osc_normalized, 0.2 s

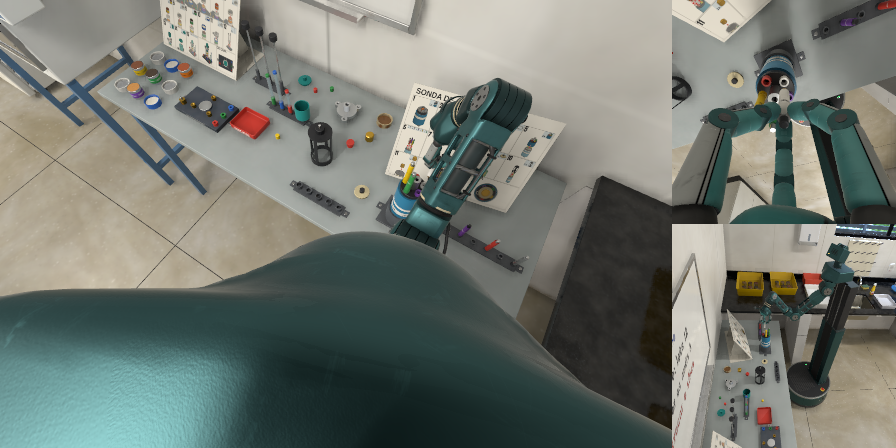R 536 -114 1130, 0 0 -100, -94 -34 0, 8, tips 0 -13 151, 11 6 151, -10 6 152. Base. Head 15 67. Camera 87 14 1688, 38 10 -92, 25 -97 0

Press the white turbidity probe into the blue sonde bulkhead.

[-0.001, -0.001, -0.057, 0.000, 0.000, 0.000, 1.00, 0.000, 0.000, 0.000, 0.000, 0.000, 0.000, 0.000, 0.000, 0.000, 0.000, 0.000, 0.000, 0.000, 0.000]
